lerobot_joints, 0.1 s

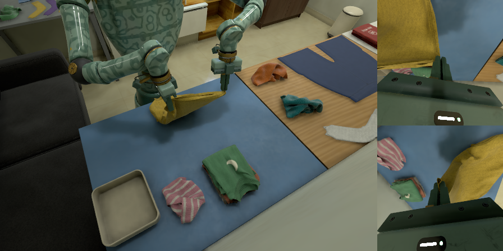R joints 59 18 -54 97 91 -127 13, 511 -75 191, 23 9 -97, -97 3 -23, 3. L joints 77 43 -80 106 92 -94 76, 508 176 187, 28 -9 -96, 26 96 -1, 2. Torso joints 382. Base. Camera 949 -228 746, -49 27 -83, 45 89 2
{"right_j1.pos": 58.5, "right_j2.pos": 18.2, "right_j3.pos": -53.7, "right_j4.pos": 96.9, "right_j5.pos": 91.3, "right_j6.pos": -126.9, "right_j7.pos": 13.1, "right_grip.pos": 3, "left_j1.pos": 76.6, "left_j2.pos": 43.2, "left_j3.pos": -80.2, "left_j4.pos": 106.4, "left_j5.pos": 92.4, "left_j6.pos": -94.3, "left_j7.pos": 76.1, "left_grip.pos": 2, "t1.pos": 381.7, "forward.pos": 0.0, "left.pos": 0.0, "turn_left.pos": 0.0}

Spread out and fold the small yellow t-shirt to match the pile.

{"right_j1.pos": 57.8, "right_j2.pos": 20.4, "right_j3.pos": -54.6, "right_j4.pos": 101.2, "right_j5.pos": 93.2, "right_j6.pos": -127.9, "right_j7.pos": 16.3, "right_grip.pos": 5, "left_j1.pos": 76.6, "left_j2.pos": 43.9, "left_j3.pos": -80.9, "left_j4.pos": 110.0, "left_j5.pos": 92.2, "left_j6.pos": -95.3, "left_j7.pos": 79.4, "left_grip.pos": 3, "t1.pos": 381.8, "forward.pos": 13.7, "left.pos": 4.3, "turn_left.pos": 0.1}
